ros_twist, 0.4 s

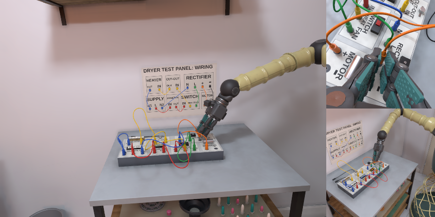R 679 -174 90, 33 47 -82, 81 -58 0, 10. Camera 176 597 499, 66 -68 -30, -73 -68 -6

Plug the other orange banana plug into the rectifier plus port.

twist: {linear: {x: 0.005, y: 0.004, z: -0.008}, angular: {x: 0.00, y: 0.00, z: 0.00}}
gripper: {position: 0.000}
